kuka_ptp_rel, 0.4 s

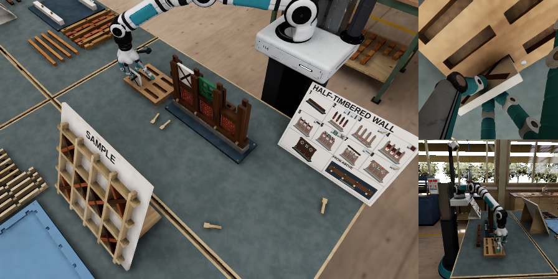R joints 54 76 45 0 59 -53, 486 -582 81, 0 -1 -100, 100 -1 0, 11, tips 0 -16 147, 111 -36 131, 8 10 147, -7 10 148, -113 -36 129. Torso joints 794. Base. Camera 1017 441 1007, -43 -41 -81, -68 73 -1

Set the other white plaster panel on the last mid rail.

PTP_REL {A1 0.00, A2 -1.12, A3 0.74, A4 0.00, A5 0.37, A6 0.00}
GRIP(0.0)
SET_thumb({thumb_x 0.0, thumb_y 9.8, thumb_z -6.2})
SET_index({index_x -10.3, index_y 3.8, index_z 8.9})
SET_middle({middle_x -5.3, middle_y -6.3, middle_z -5.0})
SET_ring({ring_x 4.7, ring_y -6.1, ring_z -5.2})
SET_little({little_x 7.8, little_y 2.6, little_z 6.8})
